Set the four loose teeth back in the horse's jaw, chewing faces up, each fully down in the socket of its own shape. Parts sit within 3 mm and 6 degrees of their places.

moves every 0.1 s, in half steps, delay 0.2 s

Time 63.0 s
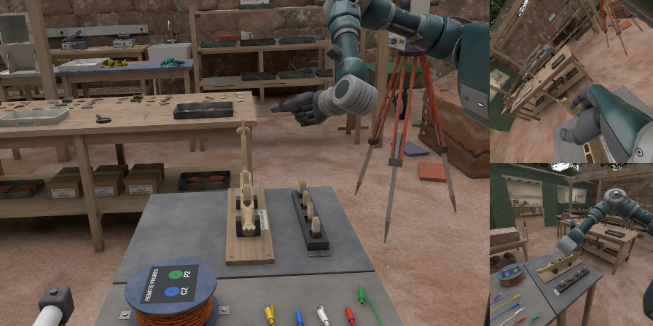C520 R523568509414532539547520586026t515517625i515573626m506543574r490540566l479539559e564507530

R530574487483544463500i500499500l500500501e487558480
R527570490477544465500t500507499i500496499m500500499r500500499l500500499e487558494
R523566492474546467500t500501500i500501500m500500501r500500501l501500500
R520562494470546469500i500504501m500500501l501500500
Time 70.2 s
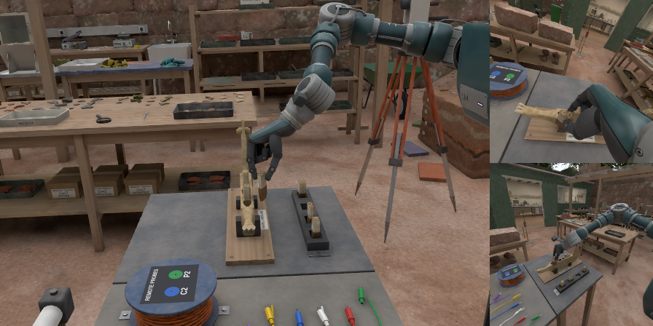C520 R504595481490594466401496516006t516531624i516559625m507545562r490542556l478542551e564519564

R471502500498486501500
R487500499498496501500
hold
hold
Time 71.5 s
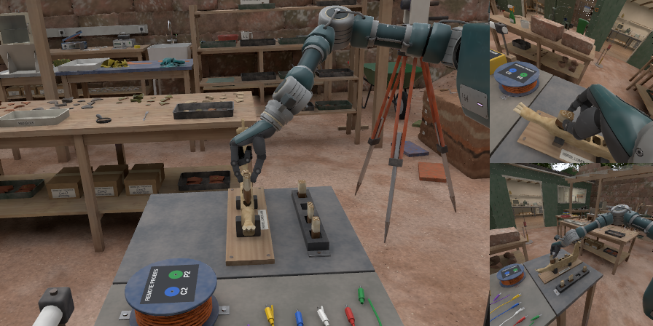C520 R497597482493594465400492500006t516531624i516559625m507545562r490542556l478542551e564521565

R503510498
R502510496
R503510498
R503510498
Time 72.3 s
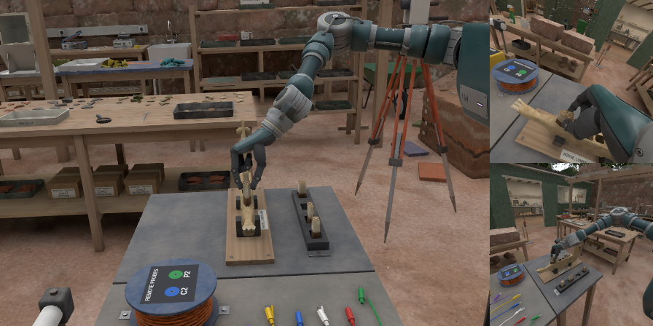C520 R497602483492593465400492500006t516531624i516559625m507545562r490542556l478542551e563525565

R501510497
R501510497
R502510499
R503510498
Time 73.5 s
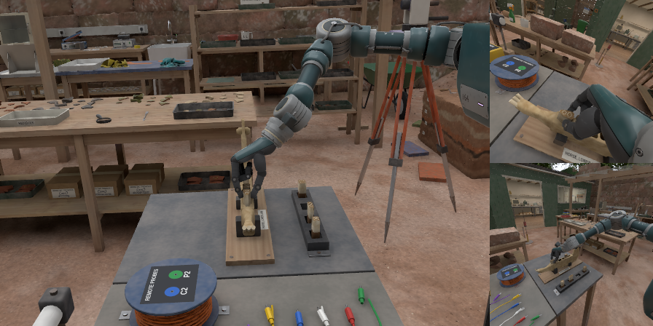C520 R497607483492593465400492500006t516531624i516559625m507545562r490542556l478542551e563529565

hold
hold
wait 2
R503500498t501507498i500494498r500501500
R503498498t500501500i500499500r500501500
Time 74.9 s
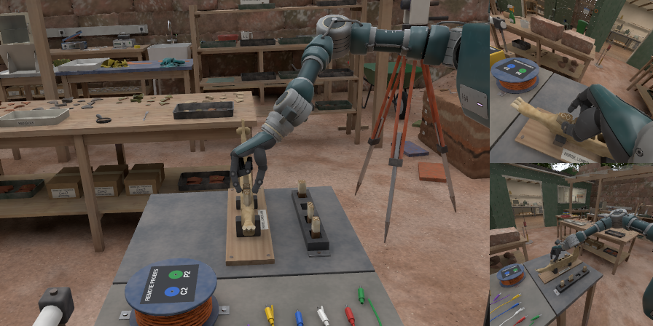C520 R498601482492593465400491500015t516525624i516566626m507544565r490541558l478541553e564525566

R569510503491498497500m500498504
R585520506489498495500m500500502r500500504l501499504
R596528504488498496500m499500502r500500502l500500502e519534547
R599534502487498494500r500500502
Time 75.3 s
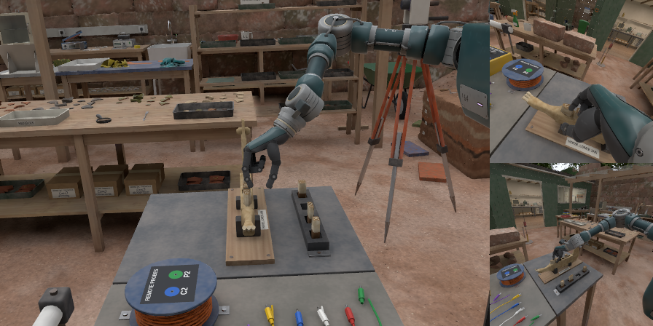C520 R510602483494591459400494499016t515525624i515569626m507542572r490540564l479539558e566528574

R597540498487498494500m500501502l500500501
R589542497488498496500
R573544490491498497500m500501501
R553544486493498497500
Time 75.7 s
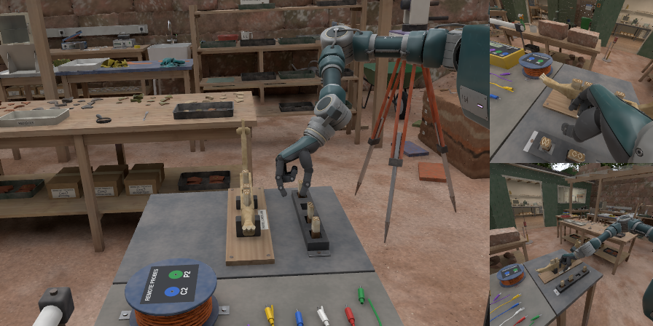C520 R530609484497587451400496499016t515525624i515569626m506543574r490540566l479539560e571538583

R529534486496498498500
R513522487
R503510491
hold
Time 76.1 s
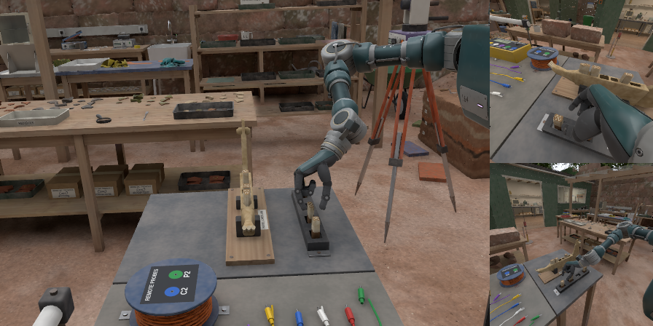C520 R537617482499585448400498498017t515525624i515569626m506543574r490540566l479539560e571547583

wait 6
R501500497
hold
hold
hold
R501506494
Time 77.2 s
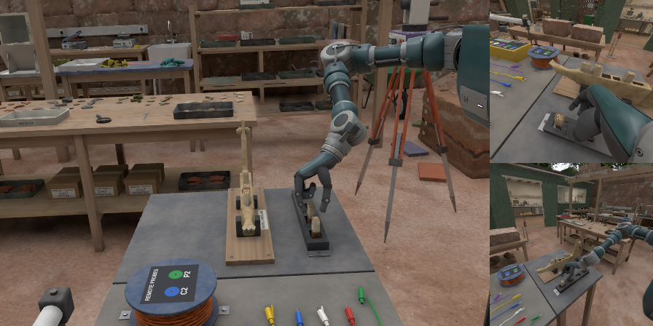C520 R537617481499585448400498498017t515525624i515569626m506543574r490540566l479539560e571547583

R501512487500498500500t500503500i500496500e494502487
R500520481t500505500i500494500
R500526478t500505500i500494500
R503526483t500505500i500494500
R502514489t500504500i501493500
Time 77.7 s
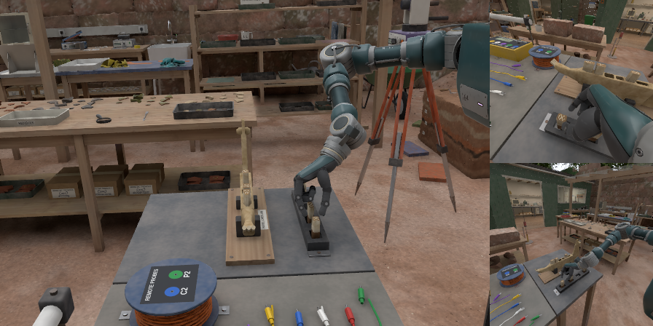C520 R536620479500585448400498497011t515528624i515565626m506543574r490540566l479539560e570549579

Rt500504500i501493500
Rt500502499i500497499
Rt501507498i501494497m500500499r500500499l500500499
Rt501511497i502490496m500500497r500500497l501500497
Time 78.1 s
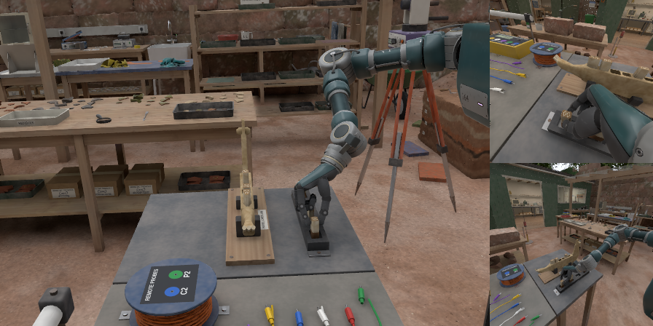C520 R536623477500585448400498497006t515531625i516560627m506544574r490540566l479539560e570551578

Rt501512496i502489496
Rt501512496m500500497r500500497l501501497
R503500498i501489496m500500497r500500497
Rm500500497r500500497l500500498
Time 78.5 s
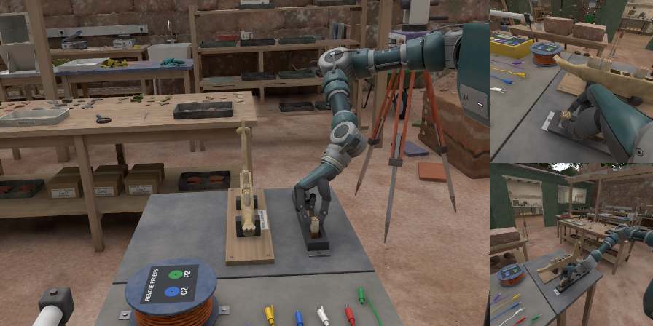C520 R536623477500585448400498497004t515532624i516559625m506544572r490540563l479539557e570551578

Rm500500497r500500497l500500498
hold
R501498497m500500497r500501497l500501498
R501488497
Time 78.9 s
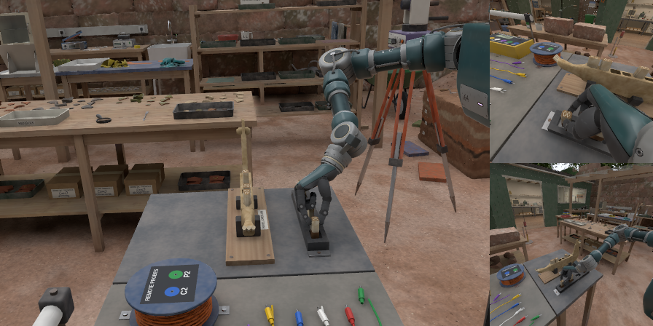C520 R536623477500585448400498497004t515532624i516559625m506544568r491540559l479540554e570551578

R502476499m500500497l500501498
R502460499m500500497r499501499
R501450502
R488444515
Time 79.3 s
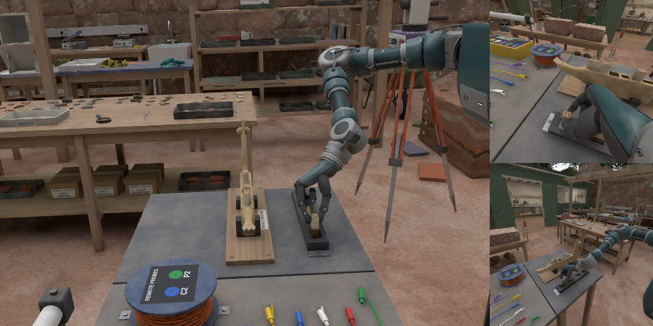C520 R536619477500585448400498497005t515532624i516559625m506544564r490541557l478541552e569548579

R473446535499500498500m500501499r500501499l500501499
R458448556499502498500
R448452570499502498500
R443454576499502498500e531436544
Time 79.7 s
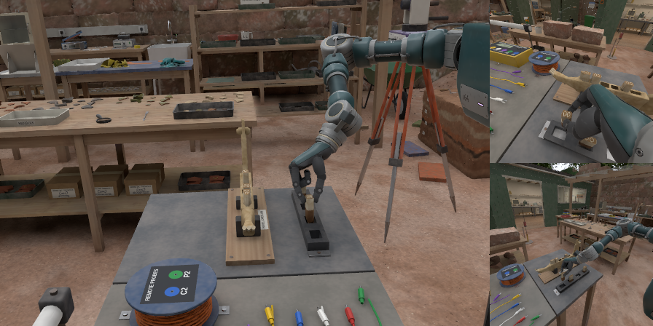C520 R531608484500585447400499497005t515532624i516559625m507545563r490542556l478542551e572538585

R438456577499502498500
R436458573500504500500
R434464567502504499500
R434470553
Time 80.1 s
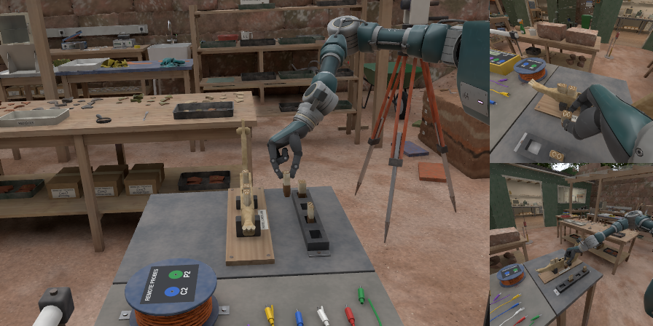C520 R518599500500585447400500499005t515532624i516559625m507545563r490542556l478542551e578526593

R435478536500502500500e496476486
R436490516500502500500e487498480
R440498504500502500500e480514477
R455500496500502500500e481512479
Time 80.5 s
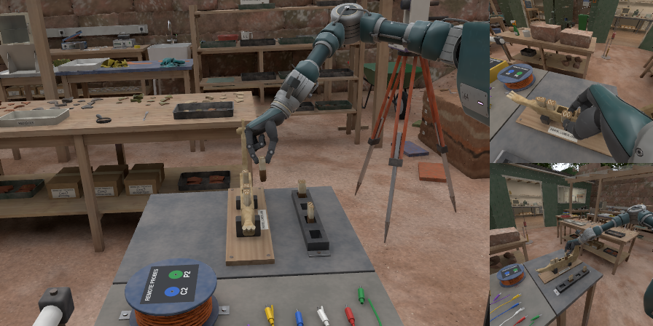C520 R504595508500585447400501501005t515532624i516559625m507545563r490542556l478542551e578520591

R473504496
R491502497
hold
hold
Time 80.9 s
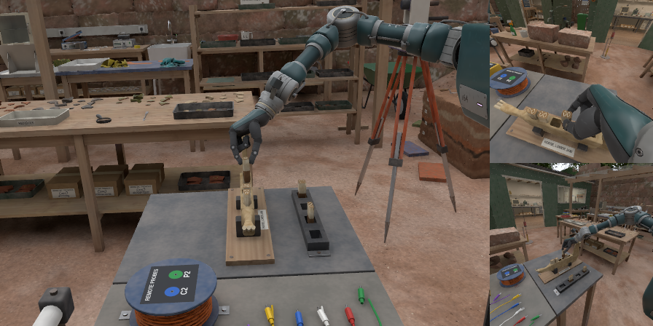C520 R497595508500585447400501501005t515532624i516559625m507545563r490542556l478542551e575522587

hold
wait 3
R505500497
hold
hold
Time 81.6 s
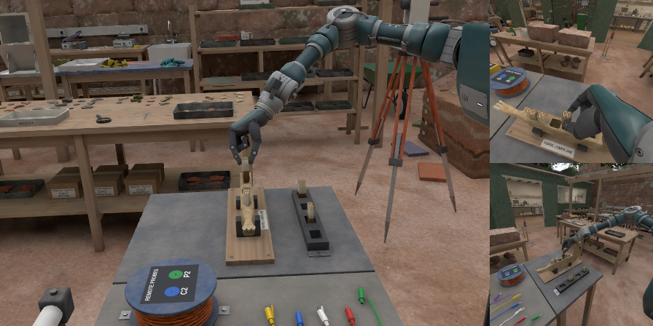C520 R497595508500585447400501501005t515532624i516559625m507545563r490542556l478542551e575522587

hold
R503502498
R503506498
R504510499498500501500
R503510498
R505512497
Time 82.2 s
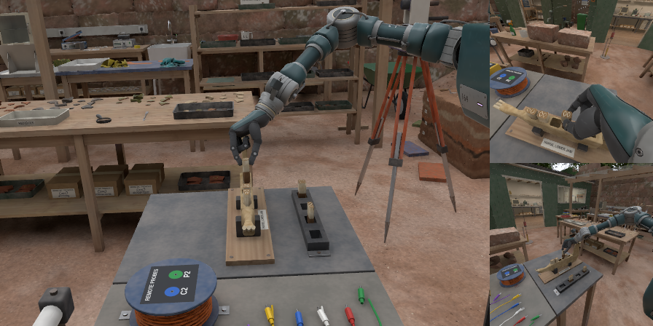C520 R497596508500585447400501501005t515532624i516559625m507545563r490542556l478542551e575523588

R502510496
R503512498
R503510498
R503512498t502512497r500501500
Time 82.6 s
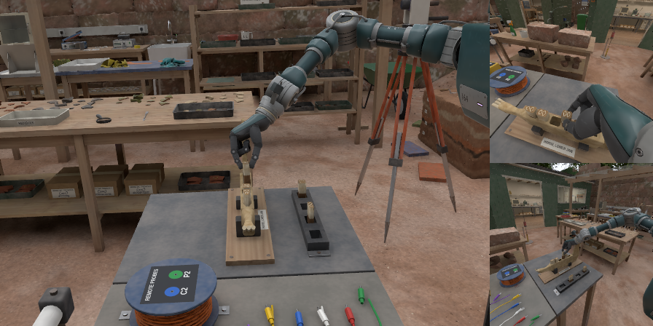C520 R497598508500584446400501501005t515532624i516559625m507545563r490542556l478542551e575525588

R503512498
R503512498
R503510498
R503510498
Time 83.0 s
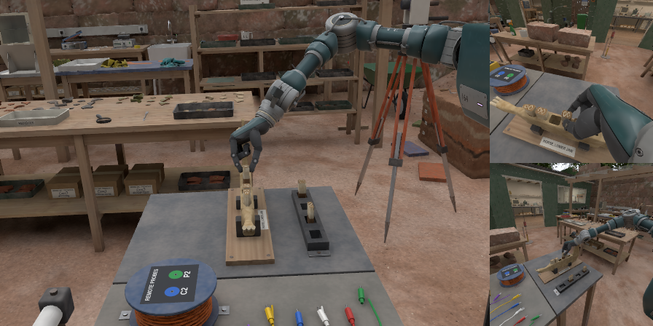C520 R497601508500584446400501501005t515532624i516559625m507545563r490543556l478542551e574527588

R503512498
R503512498
R503510498
R503510498
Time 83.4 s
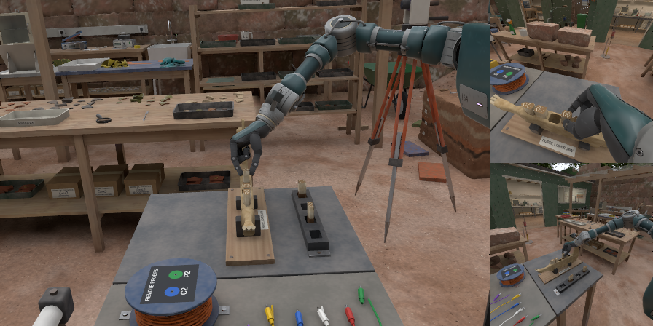C520 R497604508500584446400501501005t515532624i516559625m507545563r490543556l478542551e574529588

R503512498
R503512498
R503510498
R503508498
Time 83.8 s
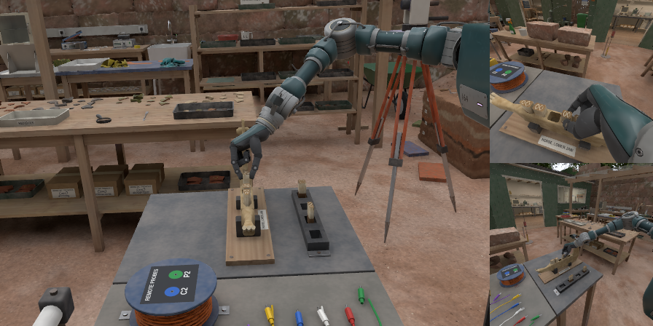C520 R497606508500584446400501501005t515532624i516559625m507545563r490543556l478542551e574531588

hold
hold
hold
Rt501506499i501495499
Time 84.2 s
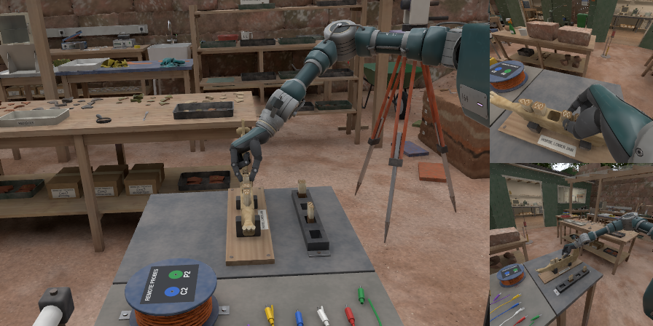C520 R497607508500584446400500501005t516532624i516559625m507545563r490543556l478542551e574532588

R503500498t499500500i500500501
Rt500499500i500501500
R503500498t500498500i500501499
R503492498t500498500i500502499
R505482497t500497500i499503500
R508466497t500492500i499509500m500499504r500498503l500498503
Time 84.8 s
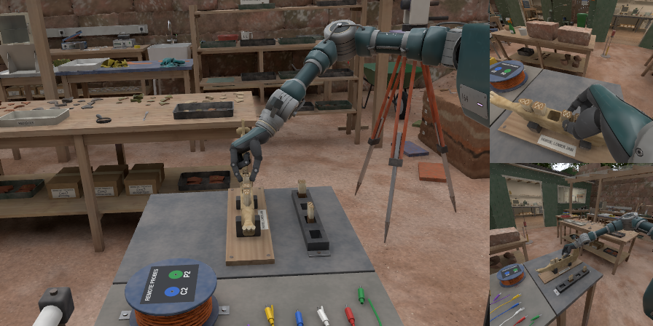C520 R497607508500584446400501501009t515530624i516562625m507545563r490543556l478542551e574531588

R512460497t500493500r500497504l500499503
R529470497i500506500m500499508r500500505l501498505e510480512
R548488500501498502500m500500505r500499504l500499503
R565506515503498501500m500500506r500500502l500500503
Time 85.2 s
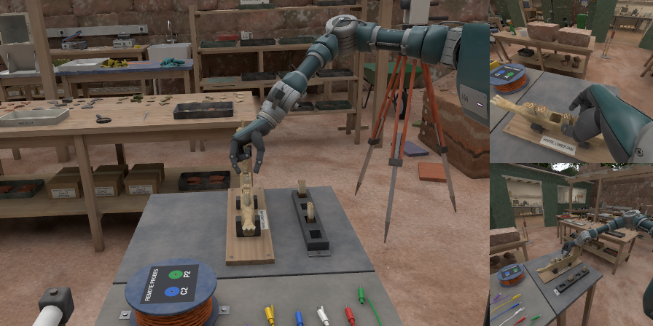C520 R500600508500584446400500501019t515523624i515570625m507544568r490541560l478540554e576527590

R573518531503498501500m500499503r500500502l500500503
R575522549503498501500m500500502r500500502l501500502
R577524562503498501500m500500501r500500502
R572522570503498501500r500500502l500500501
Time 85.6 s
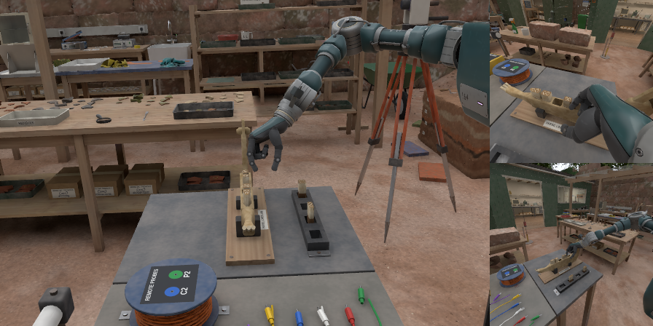C520 R513603515499585448400499500020t515522624i515571625m507543573r490541563l478540558e585531601

R569522572503498501500r500500502
R565528570503496501500l500499501
R565532565503496501500
R554538548503498501500
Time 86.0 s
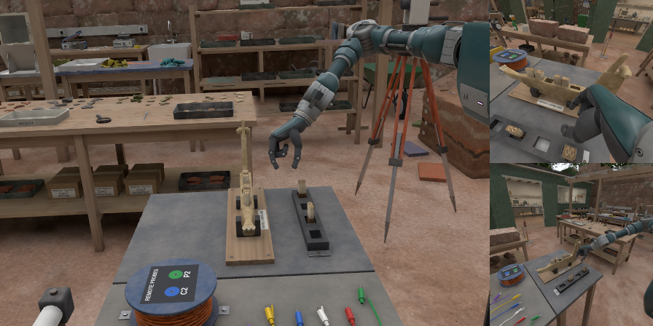C520 R527608530499586449400498499020t515522624i515571625m507543574r490541566l478540559e600534613

R540540528e547536520
R523534509e523532509
R511524498502500499500e506522501
R503510493
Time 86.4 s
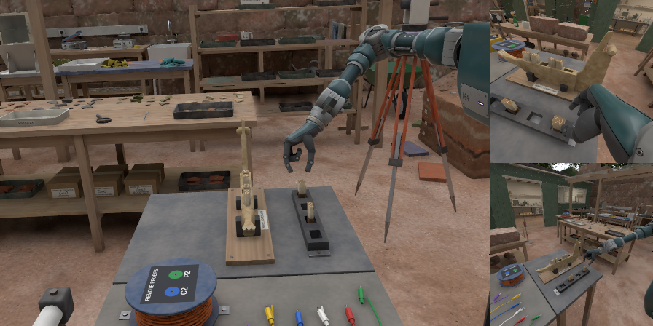C520 R536616538499587450400498498020t515522624i515571625m507543574r490541566l478539559e610540618

hold
hold
hold
hold
hold
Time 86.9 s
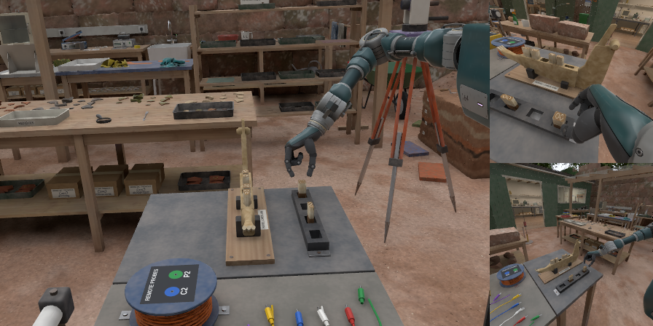C520 R536617537500587451400498498020t515522624i515571625m507543574r490541566l478539559e610541618

hold
hold
R502498499
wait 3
R500506493
R499512488t500503500i500497500
R500522481t500505500i500495500
R498526479501498502500t500505500i500495500
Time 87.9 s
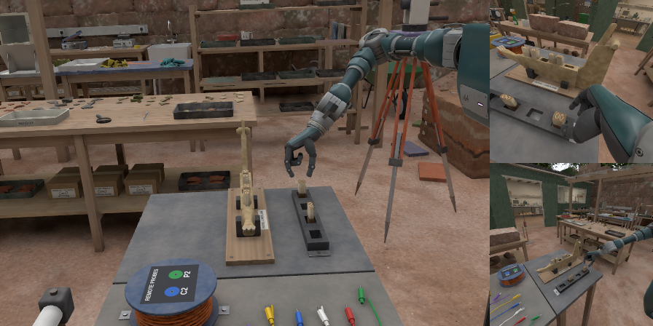C520 R535618537500587451400499498019t515523624i515571625m507543574r490541566l478539559e609542617

R501524483t500505500i500495500
R501514490t500505500i500495500
R503506493t499504500i500495500
Rt499500500i500494500
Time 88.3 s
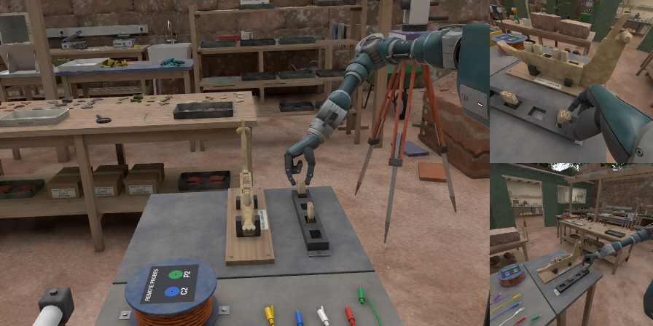C520 R535623534500587451400498497010t515529625i515564626m507543574r490541566l478539559e606545616

Rt500503499i500496499
Rt501508498i501493498m500500499r500500498l501500499
Rt502514496i502491496m500500497r500500497l501500497
hold
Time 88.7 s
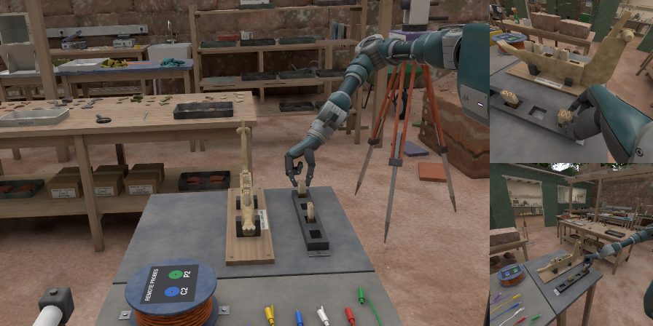C520 R535623534500587451400498497009t515529625i515562626m507543574r490541565l479539559e606546616

Rt501513497i501489497m500500497r500500497l501500497
Rm500500497r500500497
Ri502488497m500500497r500500497l500500498
Rm500500497r500500497l500500498
